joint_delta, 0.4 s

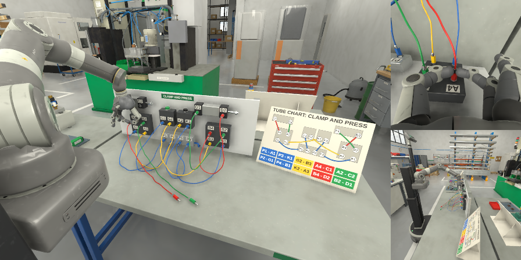R joints -45 69 -50 73 -108 -63 100, 739 208 935, 14 -1 -99, 6 100 0, 4, tips 0 -17 161, 30 95 176, 0 10 160, -30 95 176. Torso joints 874. Base. Camera -166 -378 1392, 87 19 -45, 21 -98 -2

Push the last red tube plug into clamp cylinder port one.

R427428473638495530482510t500497499i500519489m500506500r500520489 B500500500
